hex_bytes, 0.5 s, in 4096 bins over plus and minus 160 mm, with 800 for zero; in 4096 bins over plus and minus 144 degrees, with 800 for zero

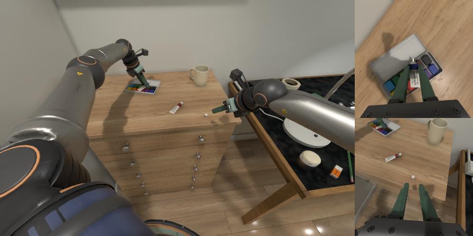R 159 382 419, -24 77 59, 93 1 37, 26. L -174 453 697, 22 94 25, 75 0 -67, 22. Camera 481, 0 71 70, 100 0 0

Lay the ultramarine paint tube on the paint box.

7FF8017FF800800800ABB7FE8028118018038009FF
